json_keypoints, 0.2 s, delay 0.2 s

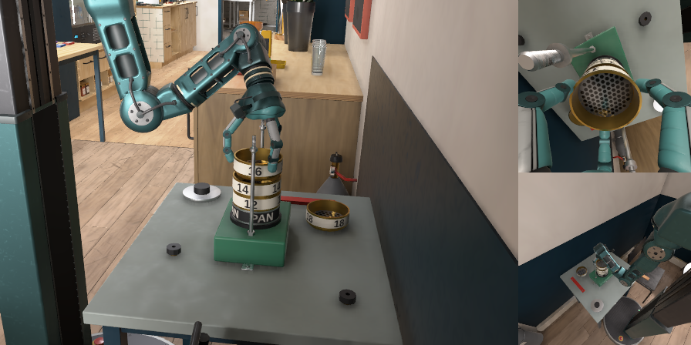R 407 -16 205, 0 0 -100, -54 84 0, 98, tips 0 -56 152, 51 29 152, -50 29 153. Base. Camera 471 -1029 561, -6 93 -36, 100 8 4
{"arm": {"points": [407.5, -16.2, 324.9, 438.8, -66.1, 204.7, 375.1, 33.7, 205.1], "thumb": [0.0, -56.2, 152.4], "index": [51.1, 29.5, 152.5], "middle": [-49.6, 28.6, 152.5]}, "base": [0.0, 0.0, 0.000]}

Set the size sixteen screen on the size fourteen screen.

{"arm": {"points": [407.0, -16.5, 316.4, 434.3, -60.0, 196.3, 378.7, 27.3, 196.6], "thumb": [0.0, -41.0, 151.4], "index": [28.5, 16.3, 149.7], "middle": [-26.9, 15.4, 149.5]}, "base": [-0.1, 0.0, 0.000]}
